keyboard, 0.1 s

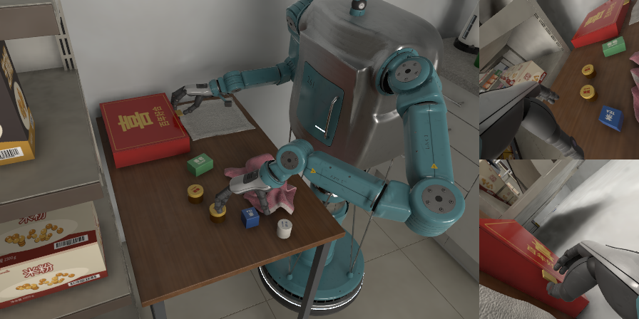R -191 751 1207, -58 81 -9, -80 -59 -13, 28, tips 15 27 123, 21 68 125, 4 71 124. L 37 695 655, 0 100 0, 99 0 -11, 96, tips 15 12 123, 21 -106 124, 4 -106 125. Base. Camera 827, 3 63 77, 100 -4 0

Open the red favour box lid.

R> a8 r1 s3 z9
